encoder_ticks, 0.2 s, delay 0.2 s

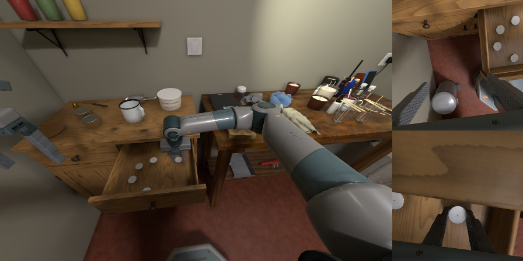R joints 82 13 -95 103 -108 85 -88, 561 32 18, 15 0 -99, 0 -100 0, 37. L joints 109 78 -84 123 107 -108 48, 423 439 266, 0 0 -100, 0 -100 0, 128. Torso joints 610. Base. Head -7 41. Camera 138 -8 589, 74 -9 -66, -12 -99 0
2979,2196,968,3219,816,3020,1042,37,3285,2936,1093,3448,3266,820,2594,128,610,0,0,2048,1968,2519

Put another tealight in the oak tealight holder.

2993,2198,979,3232,833,3032,1047,34,3285,2936,1092,3449,3266,820,2594,128,610,0,0,2048,1968,2519
